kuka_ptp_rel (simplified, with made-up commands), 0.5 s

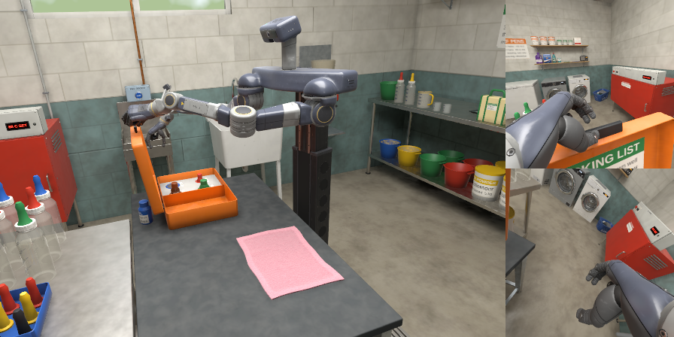R joints 92 71 -62 45 74 -61 -30, 356 -760 191, 0 0 -100, 89 -46 0, 55, tips 15 12 125, 24 82 125, 6 82 125, -10 41 66, -21 39 60. L joints -23 91 -74 39 61 -32 57, 598 -347 434, 7 -70 -71, -88 30 -37, 21, tips 15 -29 124, 24 -66 125, 6 -64 125, -10 -40 66, -21 -39 60. Torso joints 653. Base. Camera 1047 1043 741, -57 -74 -36, -78 62 -4

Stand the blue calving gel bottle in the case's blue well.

R: PTP_REL {A1 0.06, A2 -0.16, A3 -0.02, A4 0.02, A5 -0.02, A6 0.13, A7 -0.09}
R: GRIP(55.4)
L: PTP_REL {A1 4.42, A2 -2.64, A3 -2.37, A4 11.63, A5 -13.09, A6 -0.86, A7 14.28}
L: GRIP(11.7)
L: SET_thumb({thumb_x 0.7, thumb_y -6.0, thumb_z -1.1})
L: SET_index({index_x -0.5, index_y 3.2, index_z -0.7})
L: SET_middle({middle_x 0.4, middle_y 2.7, middle_z -1.0})
L: SET_ring({ring_x 0.0, ring_y -1.2, ring_z -0.5})
L: SET_little({little_x 0.6, little_y 0.0, little_z -1.3})
SET_torso({t1 1.6})
